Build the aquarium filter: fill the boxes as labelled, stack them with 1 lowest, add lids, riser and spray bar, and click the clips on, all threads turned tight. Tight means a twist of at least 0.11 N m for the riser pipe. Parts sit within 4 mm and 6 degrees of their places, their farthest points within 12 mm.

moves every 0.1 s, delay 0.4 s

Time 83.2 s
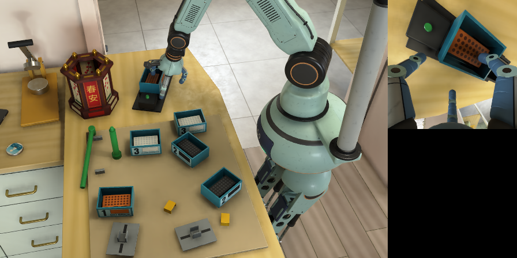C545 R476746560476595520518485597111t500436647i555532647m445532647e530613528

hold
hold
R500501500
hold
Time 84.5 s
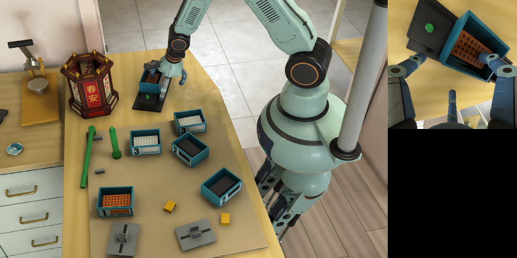C545 R475748560476595520518484597112t500436647i556532647m445532647e529613528

R500500500
R500499500
R500497500
R500496500
R500497500
hold
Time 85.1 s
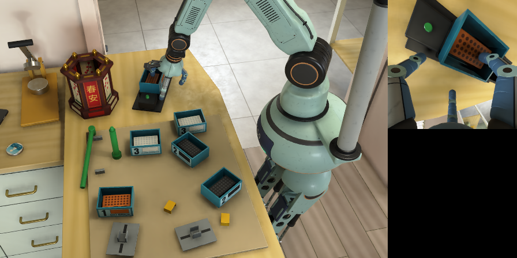C545 R475748560476595520518484597112t500436647i556532647m445532647e529613528

hold
hold
hold
R500502498
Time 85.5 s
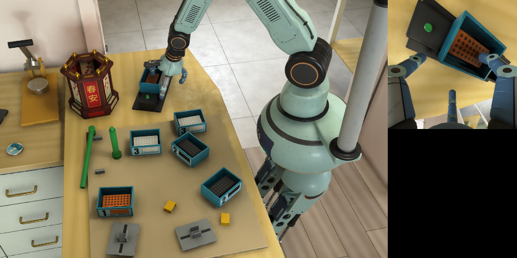C545 R475747560476595520518484597112t500436647i555532647m445532647e530613528

R500503496
R500503497
hold
hold
hold
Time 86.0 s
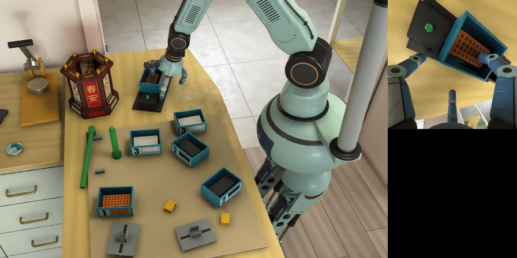C545 R475747560476595520518484597112t500436647i555532647m445532647e530613528

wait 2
R499501501
hold
R500501501
R500501501
R500501502
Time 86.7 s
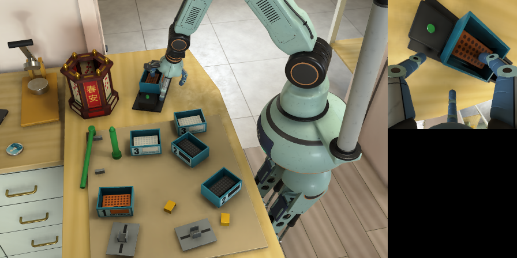C545 R475748559476595520518484597112t500436647i555532647m445532647e529613528

R501501502
R501501502
hold
hold
hold
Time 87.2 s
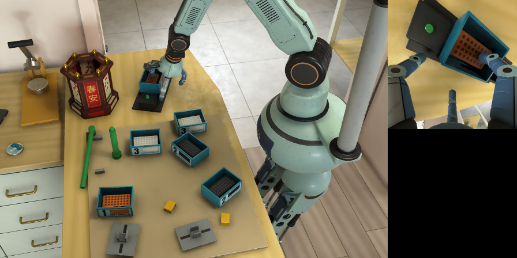C545 R475748560476595520518484597112t500436647i556532647m445532647e529613528

R500500500
R500499500
R500497500
R500496499
R500497499
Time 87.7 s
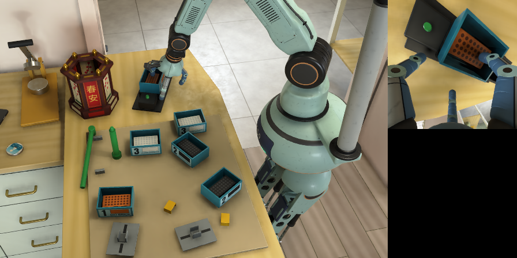C545 R475748560476595520518484597112t500436647i556532647m445532647e529614529

R499498500
hold
hold
hold
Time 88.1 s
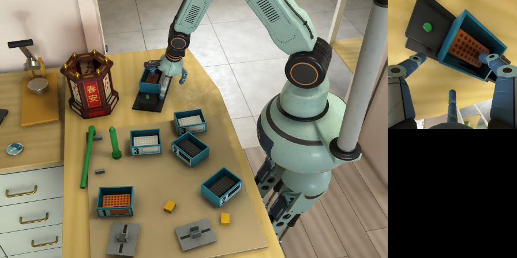C545 R475747560476595520518484597112t500436647i555532647m445532647e530613528

R500494499
R500487497500499500500
R501479485500494498500
R501476472501490496500t500505500i496498500m504498500
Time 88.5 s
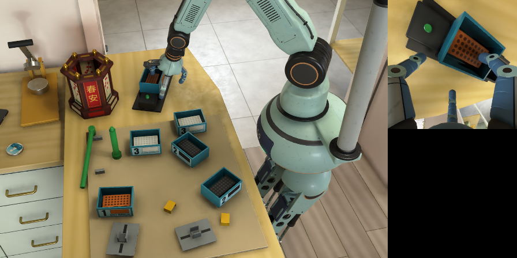C545 R475746560476595520518484597112t500436647i555532647m445532647e530613528

R500481459502486495500
R500489449502482494500i496498500m504498500
R500496443502479493500t500502500i496497500m504497500
R500499439501477493500
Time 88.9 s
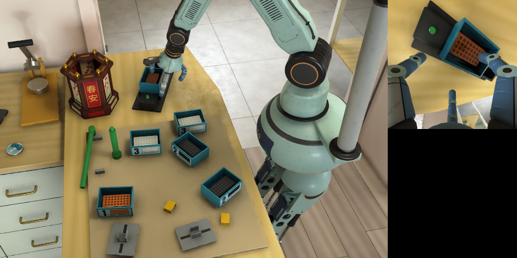C545 R475741557476595519514484598112t500436647i555532647m445532647e534609525

R499501436501477493500t500502500
R498501436501477493500t500503500
R495501434500475493500t500502500i495497500m505497500
R492501434500475493500i499500500m501500500
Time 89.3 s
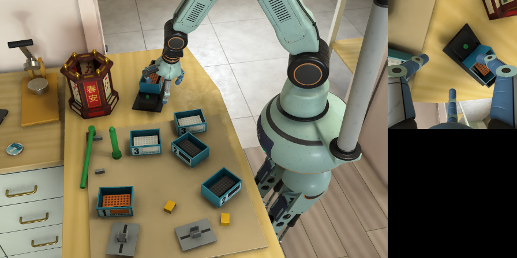C545 R476735537480597517487480597102t500441647i551530647m449530647e538605515

R489501435500475494500t500504500i493496500m507496500
R486501435499475494500t500501500i502501500m498501500
R482502435498475494500
R479502436498475494500
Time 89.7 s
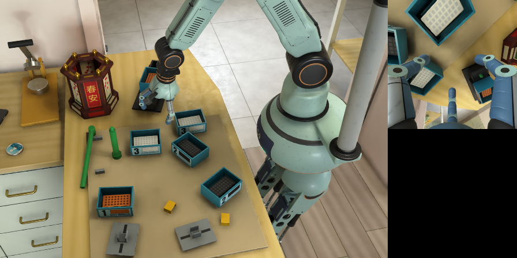C545 R475735508485598513451482585096t500443647i548528647m452528647e536605503

R476501438498475495500t500499500
R475501440498475495500
R477501448498479496500
R479501456498482497500
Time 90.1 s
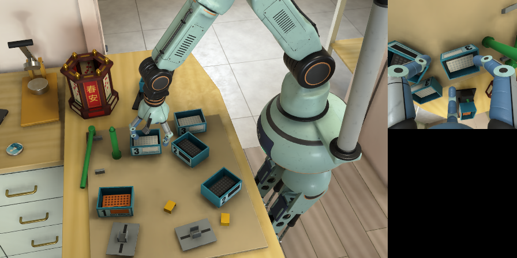C545 R469736480490599508422487561092t500445647i547527647m453527647e531610492

R481502461498483498500
R482502463498484498500
R484503465498486498500
R485505467498487498500
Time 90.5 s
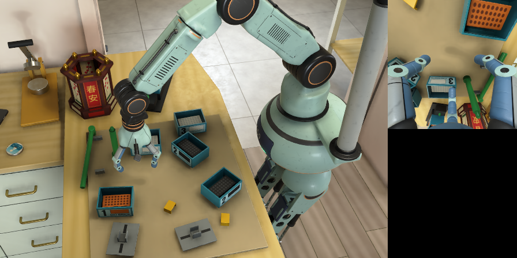C545 R459736454496600504405495529095t500444647i548528647m452528647e524621480

R489507477498490499500
R493507487499494500500
R497504494
R499502498
